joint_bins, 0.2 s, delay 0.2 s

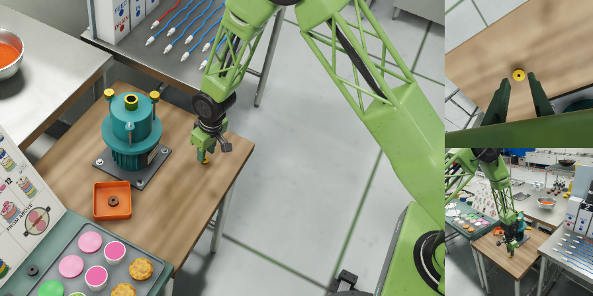R joints 8 51 120 0 9 3, 733 -100 32, 0 0 -100, 20 98 0, 34. Torso joints 681. Base. Camera 417 723 1190, 19 -59 -78, -88 -45 12

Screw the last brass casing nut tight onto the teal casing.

128 128 128 128 128 127 84 128 128 128 128
